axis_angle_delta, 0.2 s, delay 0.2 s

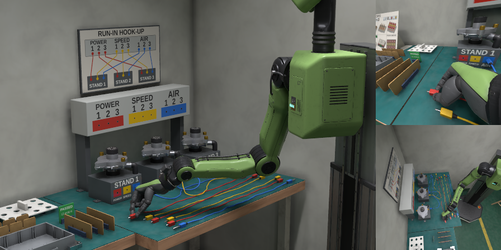R 556 -315 22, 50 32 -80, 55 -84 1, 0, tips 15 36 124, 16 57 125, 6 44 68, -10 40 59. Base. Camera 863 1561 733, -25 -95 -21, -97 25 -1

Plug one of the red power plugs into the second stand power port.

position: -3.2 -2.9 5.1; rotation: 0.15 0.13 -0.98 7.8; gripper: 0.1; thumb: 0.3 2.6 -1.1; index: 0.5 -2.6 -1.2; middle: 0.0 0.0 -0.4; ring: 0.0 0.1 -0.3
base: 0.0 0.0 0.0
